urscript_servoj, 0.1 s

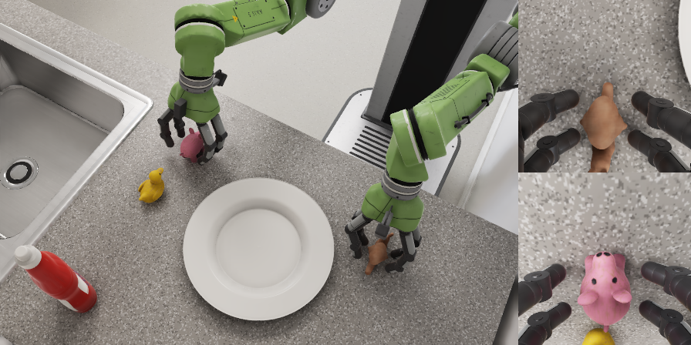R joints 12 25 48 41 143 119 40, 686 -311 28, 31 -1 -95, 3 100 0, 60, tips 18 -38 146, 18 38 147, -18 38 147, -18 -38 147. L joints -14 26 52 33 132 110 -113, 704 99 29, 37 12 -92, 5 -99 -11, 41, tips 18 29 146, 18 -28 147, -18 -28 147, -18 28 147. Torso joints 665. Camera 1043 65 827, -41 -25 -88, -51 86 -1
servoj([0.2091, 0.4399, 0.8425, 0.7141, 2.4963, 2.0746, 0.7040]) # right
rq_move(134) # right
set_thumb([0.018, -0.038, 0.146]) # right
set_index([0.018, 0.038, 0.147]) # right
set_middle([-0.018, 0.038, 0.147]) # right
set_ring([-0.018, -0.038, 0.147]) # right
servoj([-0.2392, 0.4477, 0.9056, 0.5787, 2.3083, 1.9270, -1.9668]) # left
rq_move(171) # left
set_thumb([0.018, 0.029, 0.146]) # left
set_index([0.018, -0.028, 0.147]) # left
set_middle([-0.018, -0.028, 0.147]) # left
set_ring([-0.018, 0.028, 0.147]) # left
set_torso([0.665])

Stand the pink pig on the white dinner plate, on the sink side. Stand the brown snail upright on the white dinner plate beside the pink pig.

rq_move(153) # right
set_thumb([0.018, -0.033, 0.147]) # right
set_index([0.018, 0.033, 0.147]) # right
set_middle([-0.018, 0.033, 0.147]) # right
set_ring([-0.018, -0.033, 0.147]) # right
rq_move(187) # left
set_thumb([0.018, 0.024, 0.146]) # left
set_index([0.018, -0.023, 0.147]) # left
set_middle([-0.018, -0.023, 0.147]) # left
set_ring([-0.018, 0.023, 0.147]) # left
